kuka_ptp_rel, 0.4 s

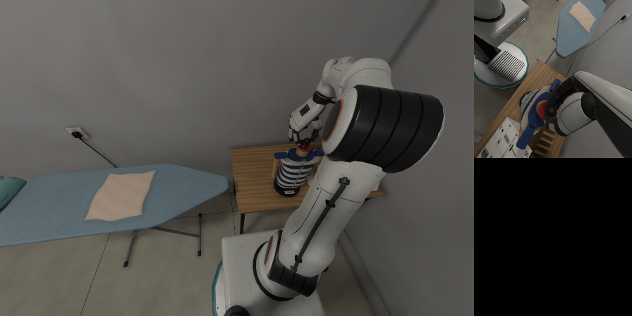R joints 29 13 94 -16 92 -147, 505 -244 414, 1 -44 -90, 6 90 -44, 24, tips 21 43 176, 34 86 177, 9 90 178, -14 58 83, -30 58 75. Torso joints 578. Base. Camera 18 146 921, 64 -8 -76, -13 -99 0

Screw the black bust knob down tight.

PTP_REL {A1 0.59, A2 -0.61, A3 0.79, A4 3.21, A5 -10.07, A6 43.19}
GRIP(8.6)
SET_thumb({thumb_x 0.7, thumb_y 2.2, thumb_z -0.8})
SET_middle({middle_x 0.1, middle_y -0.9, middle_z -0.3})
SET_ring({ring_x 0.4, ring_y 1.7, ring_z -1.6})
SET_little({little_x -0.6, little_y 1.0, little_z -1.9})
